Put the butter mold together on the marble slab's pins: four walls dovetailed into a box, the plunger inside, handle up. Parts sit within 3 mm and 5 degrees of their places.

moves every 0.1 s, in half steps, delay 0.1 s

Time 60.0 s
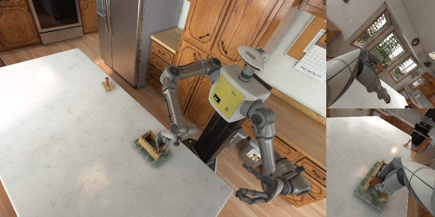C548 R541728382496598479422510562007t517540635i525564634m506563632r488561631e542652455 L606651311413504548548506587104t509510633i525388635m507387635r489387631e701727338

hold
hold
R498504499504500498500
R497512498506500495500
R498524499505500496500
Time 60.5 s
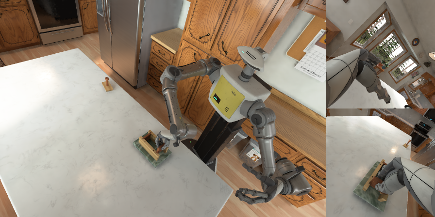C548 R540730382498598482423510562007t517540635i525564634m506563632r488561631e542653454 L607650311413504548548506587104t509510633i525388635m507387635r489387631e701727338

R499532502501500498500
R499536504
R501536506
R502530504
R502522501
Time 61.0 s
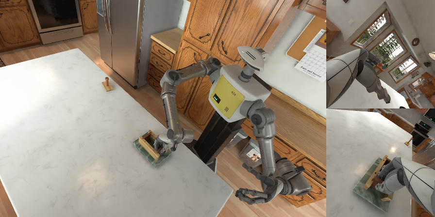C548 R540739382499598483423510563007t517540635i525564634m506563632r488560631e543659453 L606650311413504548548506587104t509510633i525388635m507387635r489387631e701727338

R500514503
R500508503
R500504503
hold
hold
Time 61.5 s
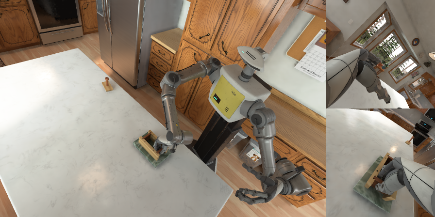C548 R540742381498598482423510563007t517540635i525564634m506563632r488560631e543661453 L607650311413504548548506587104t509510633i525388635m507387635r489387631e701727338

R500498503t501507498i500497499m500498499r500501500
R502496504t500499500i500499500m500499500r500499500
Ri500501500m500501500r500501500
R500496503
R500494503t500500499i500501500m500502500r500501500
R500490503t500499500i500501500r500501500
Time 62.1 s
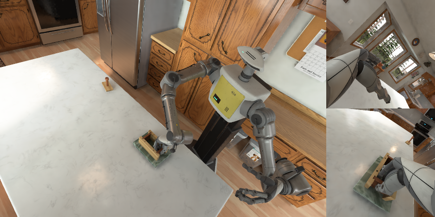C548 R540742381499598482423510563011t516538635i526565634m506564632r488562631e543661453 L606651311413504548548506587104t509510633i525388635m507387635r489387631e701727338

R500482503t499495500i500505500m500505500r500505500
R502474504t498489500i500511501m500510502r500510500
R502468504t498487499i500513501m500514502r500513500
R499462504t498488500i499513501m500515502r500514500
R488452509499500502500t498490500i499510500m501512501r500512500
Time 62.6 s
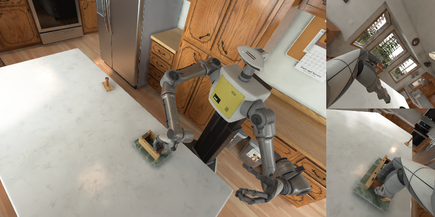C548 R540737382498598482423510563032t515528634i526576635m506575634r488572631e542657453 L606651311413504548548506587104t509510633i525388635m507387635r489387631e701727338

R473448520498502503500t499494500
R445456537494502505500i500501500m500502501
R422468552492502507500i500499500m500499500
R409478562492504507500i500498500m500498500
R408484567493504510500m500498500
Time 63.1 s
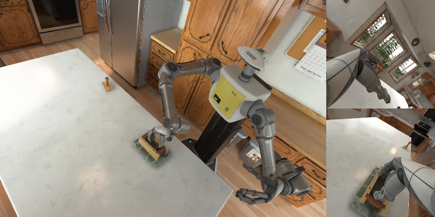C548 R529725388494598479423509563051t513518634i525585635m506586636r488584631e537649463 L607651311413504548549506587104t509510633i525388635m507387635r489387631e701727338

R412486569493504510500
R416486570493504510500
R416488572493504510500
R417492575491504508500
R418494576491504508500
